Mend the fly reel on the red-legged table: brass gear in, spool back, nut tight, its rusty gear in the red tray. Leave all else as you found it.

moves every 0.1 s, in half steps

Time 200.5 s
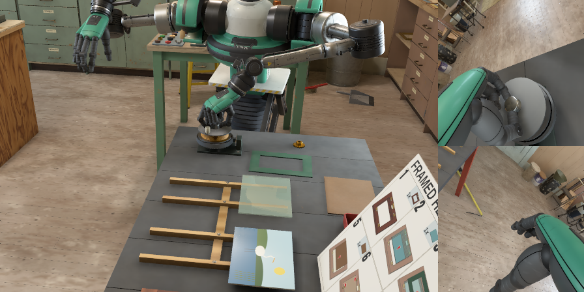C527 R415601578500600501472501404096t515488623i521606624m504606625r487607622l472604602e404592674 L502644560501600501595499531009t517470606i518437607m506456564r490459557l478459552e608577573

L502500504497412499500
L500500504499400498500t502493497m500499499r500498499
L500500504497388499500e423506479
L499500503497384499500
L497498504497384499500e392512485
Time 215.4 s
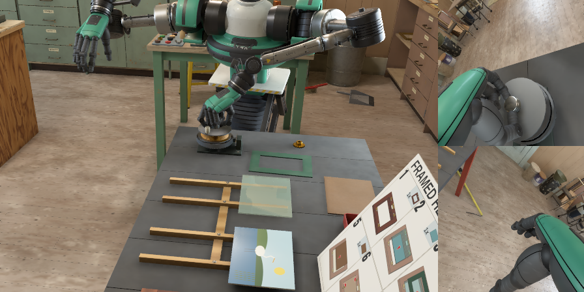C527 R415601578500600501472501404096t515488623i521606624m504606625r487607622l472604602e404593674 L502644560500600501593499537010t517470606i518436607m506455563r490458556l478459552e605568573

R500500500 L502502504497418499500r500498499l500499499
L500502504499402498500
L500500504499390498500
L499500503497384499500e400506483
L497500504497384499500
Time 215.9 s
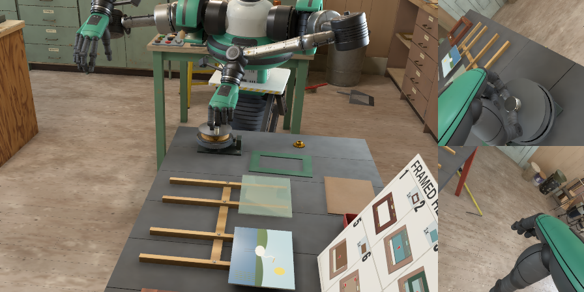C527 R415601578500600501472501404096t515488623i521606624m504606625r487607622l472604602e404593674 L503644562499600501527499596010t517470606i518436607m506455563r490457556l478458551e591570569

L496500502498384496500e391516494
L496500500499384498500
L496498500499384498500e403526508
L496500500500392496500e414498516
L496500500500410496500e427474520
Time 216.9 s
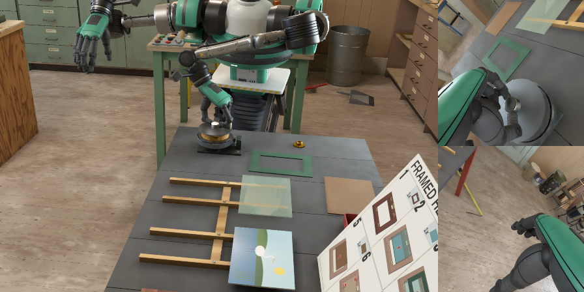C527 R415601578500600501472501404096t515488623i521606624m504606625r487607622l472604602e404593674 L502644563500600500412499548010t516470606i518436608m506455563r490457556l478458551e560572572

L500500500
hold
hold
hold
L500500500
hold
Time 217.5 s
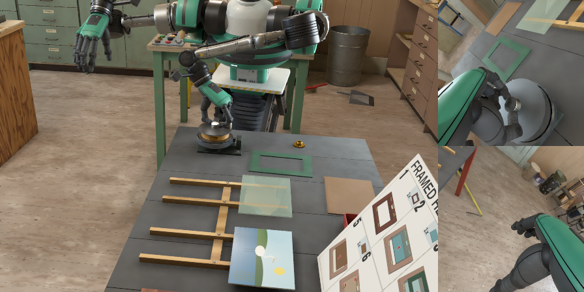C527 R415601578500600501472501404096t515488623i521606624m504606625r487607622l472604602e404593674 L502644564500600500412500548010t517470606i518436608m506455563r490457556l478458551e560572572

hold
hold
L499500498500506500500t502494498i501507498
L500498496500514500500t500498499i500503499
L500500496500524500500t500501500i500499500
L502500495500536500500
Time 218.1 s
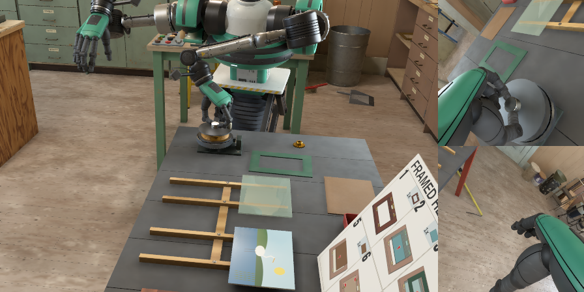C527 R415601578500600501472501404096t515488623i521606624m504606625r487607622l472604602e404593674 L502644563500600500418500557011t517471606i517435608m506455563r490457556l478458551e561571572

L502500495500568500500t500502500i500498500
L503500494500598500500t500503500i500498500e560464493
L504500495500610500500i500498500
L504500498501614502500t499502500e587472497
L501500497501614502500
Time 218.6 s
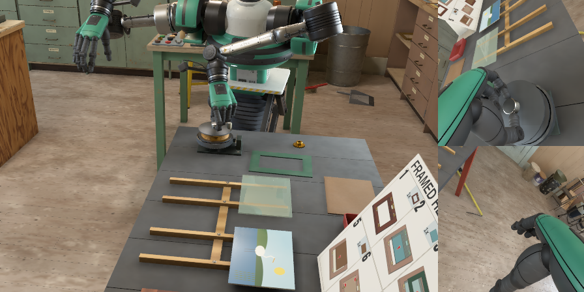C527 R415601578500600501472501404096t515488623i521606624m504606625r487607622l472604602e404593673 L502644562500600500488500599016t517475606i517432608m506455563r490457556l478458551e577564570

L501500497501614502500e605488506
L499500498501616502500
L499500498501612502500m500501504r500502504l500502503e587500515
L499500498501596502500m500501506r500501503l500501503
L497498499501578502500t501500500m500500506r500502507l501502506e530480514
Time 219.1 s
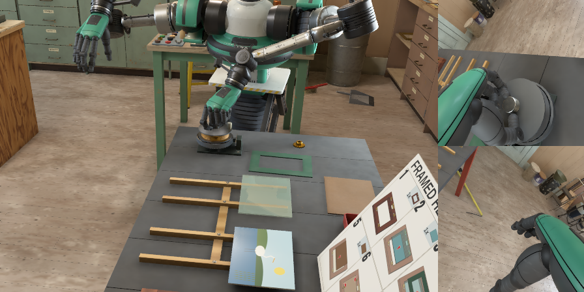C527 R415601578500600501472501404096t515488623i521606624m504606625r487607622l472604602e404592674 L502644561501600500578499563016t516475606i517432608m506456566r490458558l478459553e599562573

L498500501503568501500m500500506r500501504l501500504
L497498499503564501500m500500505r500500504l500500503
L496498497502560504500r500500502l500500502e520534494
L496498497502558504500m500500502r500500502e525572487
L499498498501560502500e522594486
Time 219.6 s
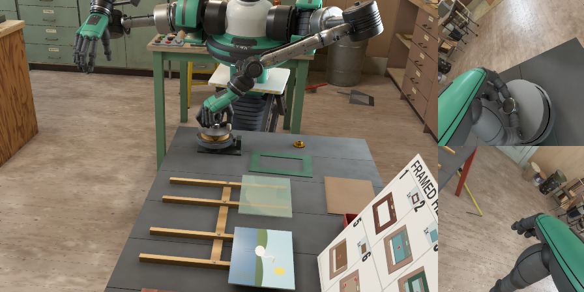C527 R415601578500600501472501404096t515488623i521606624m504606625r487607622l472604602e404593674 L501644561500600500600500509016t517475606i517432608m506456573r490459564l478460558e603566573

L499500498500572500500r500501501l501501501e504606486
L497500499500584500500r500501501e479594486
L496500502501596502500
L496500502501606502500
L496498502500614500500e402520486
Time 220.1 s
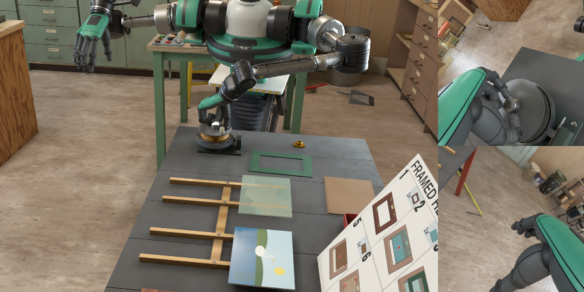C527 R415601578500600501472501404096t515488623i521606624m504606625r487607622l472604602e404593673 L501644561500600500576500435016t517475606i517432608m506456574r490460565l479461559e595587569

L497498504500616500500
L497496504500608500500e393498498
L497498504499588498500e410486505
L498498501499564498500
L500498500496532497500
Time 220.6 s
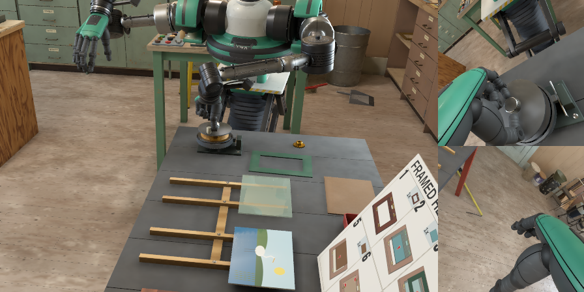C527 R415601578500600501472501404096t515488623i521606624m504606625r487607622l472604602e404592674 L500643562499600501500501400016t517475606i517432608m506456574r490460565l479461559e572587569

hold
L502500499
L502500499500500500500
Lr500500501
hold
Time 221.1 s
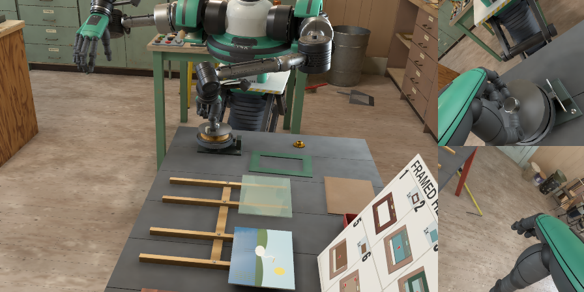C527 R415601578500600501472501404096t515488623i521606624m504606625r487607622l472604602e404592674 L500644562500600500496500400016t517475606i517432608m506456574r490460566l479461559e571587569

L500500500t500495500i500505500
L500500500500496500500
L500500500500494500500i501505500
L500500500500492500500t500501500i501502499
L500500500500488500500t500498498i501505497m500500499r500500499l500500499
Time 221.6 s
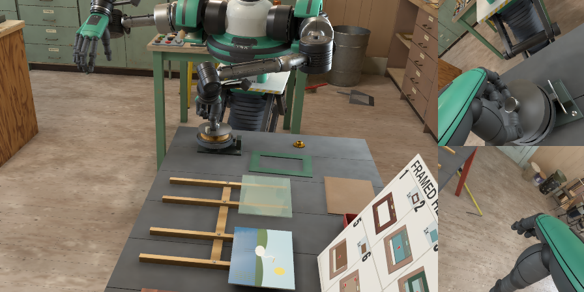C527 R415601578500600501472501404096t515488623i521606624m504606625r487607622l472604602e404592674 L500644562500600500501500400012t517472607i518435608m506456574r490460566l479461559e572587569

L501500497500480500500t500493497i501509496m500500497r500500497l500500498e519494497
L501500497500460500500t501491496i501510495l501500497
L503500496499426498500m500500497r500500497
L503500496500398500500t502491497i502511496m500500497r500500497l501499497e599494500
L504500495498386501500t501491497m500500497r500500497
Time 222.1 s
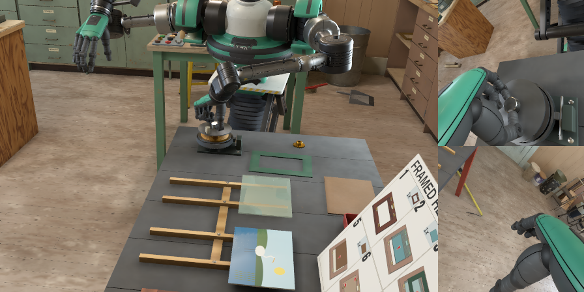C527 R415601578500600501472501404096t515488623i521606624m504606625r487607622l472604602e404593674 L500644561500600500558500419010t518471606i518436608m507456569r490460562l479460555e586586568

L505500497498386501500m500500497r500500497l500500498e602476514
L504502500500394500500m500500497r500500497l500500498
L504502500501402502500e559446517
L504502500501412502500m500500497r500499498l500499498
L503502501500424500500
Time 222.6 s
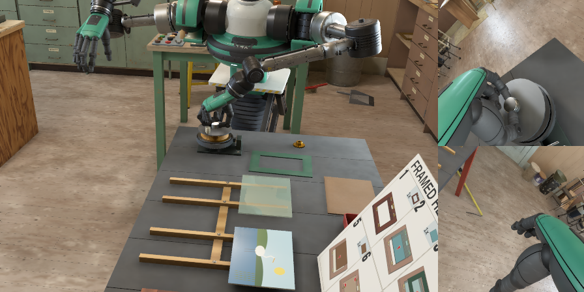C527 R415601578500600501472501404096t515488623i521606624m504606625r487607622l472604602e404592674 L501644560500600500600500495010t517470606i518436608m507456565r490460558l479460552e605576572

L504502503500430500500
L504502503499430498500m500499498r499499499l500499499e502482504
L502502504499428498500e505528497
L502502504498424501500e501560493
L501502502498414501500t502491496i502511495r500499499
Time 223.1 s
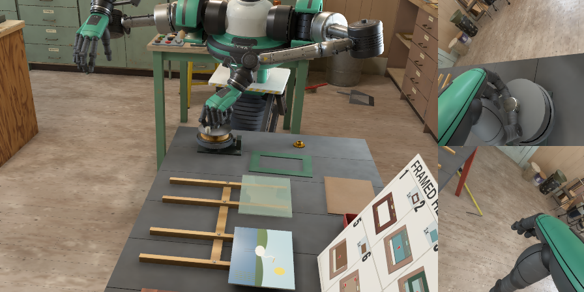C527 R415601578500600501472501404096t515488623i521606624m504606625r487607622l472604602e404593674 L502644561500600501581500559010t517470606i518436608m507455562r490459557l478459551e606576572

L501500502499398498500
L499500503499386498500
L499498503499384498500e398508482
L497498504499384498500e385498488
L496496502498384496500e383496496
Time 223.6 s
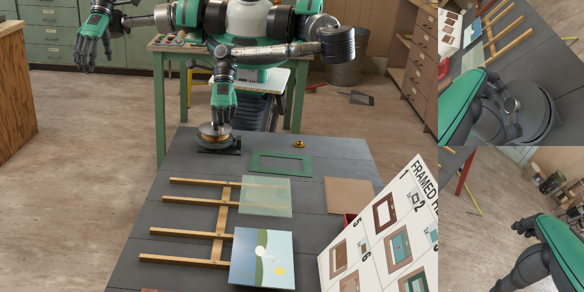C527 R415601578500600501472501404096t515488623i521606624m504606625r487607622l472604602e404592674 L503644562499600501491499600010t517471606i518436608m507455562r490458556l478459551e586580568

L496496502498384496500e384478507
L496496502499384498500e393464516
L496494500499394498500e410454523
L497494499499414498500e434462521
L497494499499442498500e457476516
